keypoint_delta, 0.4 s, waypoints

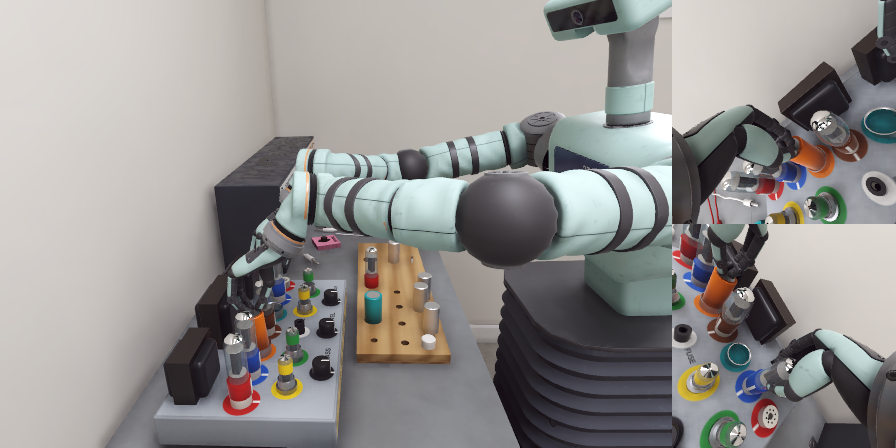R -132 357 752, 0 100 -2, -94 0 -34, 21, tips 12 22 104, 20 54 105, 3 55 105. L -140 352 586, -1 100 0, 99 1 13, 1, tips 14 -35 103, 18 -48 105, 4 -48 105. Base. Camera 494, -1 35 94, 100 3 0

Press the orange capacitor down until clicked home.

R501501500485499496514499506t504526490i498483494m501491497 L501516500511501502491501499t498509502i500499501m500499500 B500500500
